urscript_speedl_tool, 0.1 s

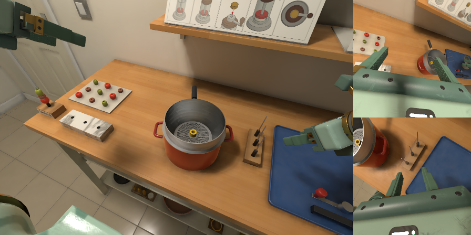R 299 335 245, -17 87 46, 94 0 34, 46. L -244 147 367, 51 60 62, 84 -21 -49, 110. Base. Camera 1392, 0 73 69, 100 0 0

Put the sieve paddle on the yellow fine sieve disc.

speedl(in_tool([-0.139, 0.184, -0.068, -0.12, -0.03, 0.23]), a=5) # right
rq_move(149) # right
speedl(in_tool([0.000, 0.000, 0.000, 0.00, 0.00, 0.00]), a=5) # left
rq_move(0) # left
set_base([0.000, 0.000, 0.00])
